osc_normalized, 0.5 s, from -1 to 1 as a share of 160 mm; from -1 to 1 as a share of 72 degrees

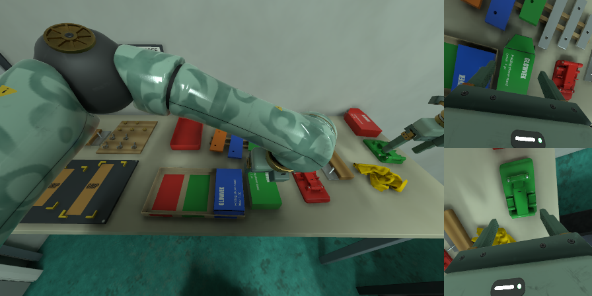R 561 -595 887, 20 -1 -98, -3 -100 0, 88. L 465 -117 899, 43 1 -90, 2 -100 0, 90. Base. Camera 211 0 1237, 71 1 -71, 1 -100 0

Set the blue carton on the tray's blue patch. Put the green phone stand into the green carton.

[0.010, -0.056, -0.041, -0.002, 0.001, -0.036, -0.59, 0.000, 0.000, 0.000, 0.000, 0.000, 0.000, -0.64, 0.000, 0.000, 0.000]
